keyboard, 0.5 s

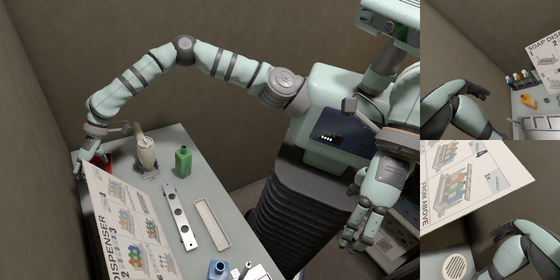R -294 617 479, 1 100 0, -46 1 -89, 75, tips 12 -5 105, 18 83 106, 3 83 105. L 247 328 194, 0 100 0, 43 0 90, 81, tips 13 10 103, 18 -89 104, 3 -89 105. Base. Camera 767, 6 69 72, 100 -9 0

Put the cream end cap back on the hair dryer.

R> a2 f76 s1 q5 x1
